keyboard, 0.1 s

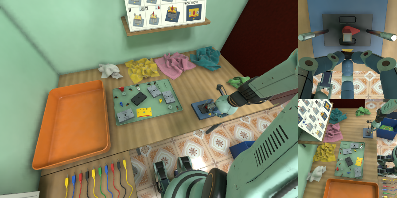R 355 570 308, -5 98 20, 97 10 -24, 6, tips 0 -14 147, 13 9 147, -3 2 145. Base. Camera 633, 0 83 56, 100 0 0

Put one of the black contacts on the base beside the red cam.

> a1 f4 w6 i1 q1 x6
